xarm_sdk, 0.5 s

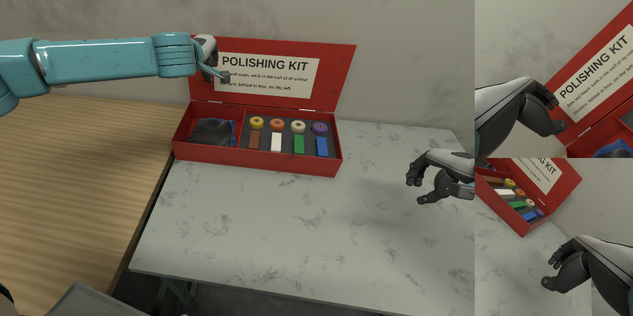R 523 -234 952, 0 0 -100, 97 25 0, 28, tips 15 25 124, 21 68 125, 4 68 125. L 659 288 1051, 46 10 -88, -86 -18 -47, 33, tips 14 -23 124, 21 -71 125, 4 -71 125. Base. Head 20 49. Camera 143 27 1357, 62 23 -75, 34 -94 0
right.set_servo_cartesian([523.0, -234.4, 952.1, 180.0, -0.1, 104.3])
right.set_gripper_position(247)
right.move_thumb(15.1, 25.5, 124.4)
right.move_index(20.9, 68.4, 125.4)
right.move_middle(4.4, 68.4, 125.4)
left.set_servo_cartesian([659.1, 287.7, 1050.7, -151.8, 0.2, -78.1])
left.set_gripper_position(296)
left.move_thumb(14.5, -22.7, 124.1)
left.move_index(21.2, -71.1, 125.3)
left.move_middle(4.1, -71.2, 125.4)
base.move(0.0, 0.0, 0.0)
head.move(20.0, 48.7)

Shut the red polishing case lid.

right.set_servo_cartesian([523.0, -234.1, 952.5, 180.0, 0.0, 104.4])
right.move_thumb(14.9, 25.0, 124.4)
right.move_index(21.0, 68.4, 125.4)
right.move_middle(4.4, 68.3, 125.4)
left.set_servo_cartesian([697.1, 279.3, 1084.3, -140.2, 0.4, -78.0])
left.set_gripper_position(300)
left.move_thumb(14.7, -23.1, 124.2)
left.move_index(21.1, -70.8, 125.2)
left.move_middle(4.1, -71.0, 125.4)
base.move(0.0, -0.3, 0.0)
